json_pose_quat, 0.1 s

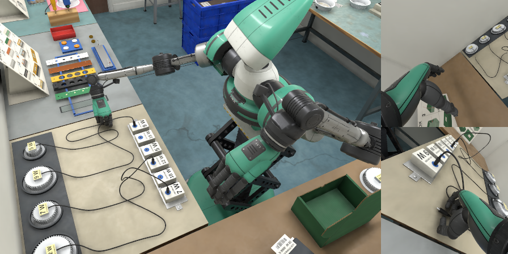R 565 -357 -4, 0 0 -100, 0 100 0, 14, tips 17 27 106, 17 68 107, 6 43 74, -10 40 66, -22 39 59. L 425 442 506, 0 0 -100, -100 0 0, 96, tips 15 12 123, 21 -106 124, 4 -106 125, -13 -107 122, -28 -104 102. Base. Camera 710 743 1089, -33 -61 -72, -90 43 5
{"right": {"position": [0.565, -0.357, -0.004], "rotation": [0.001, -0.001, -1.000, 0.001], "gripper": 0.014, "thumb": [0.017, 0.027, 0.106], "index": [0.017, 0.068, 0.107], "middle": [0.006, 0.043, 0.074], "ring": [-0.010, 0.040, 0.066], "little": [-0.022, 0.039, 0.059]}, "left": {"position": [0.425, 0.442, 0.506], "rotation": [0.000, 0.707, -0.708, 0.001], "gripper": 0.096, "thumb": [0.015, 0.012, 0.123], "index": [0.021, -0.106, 0.124], "middle": [0.004, -0.106, 0.125], "ring": [-0.013, -0.107, 0.122], "little": [-0.028, -0.104, 0.102]}, "base": [0.000, 0.000, 0.000]}

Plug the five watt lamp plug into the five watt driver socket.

{"right": {"position": [0.565, -0.358, -0.006], "rotation": [0.001, -0.001, -1.000, 0.002], "gripper": 0.012, "thumb": [0.017, 0.029, 0.107], "index": [0.017, 0.066, 0.108], "little": [-0.021, 0.039, 0.059]}, "left": {"position": [0.425, 0.441, 0.505]}}
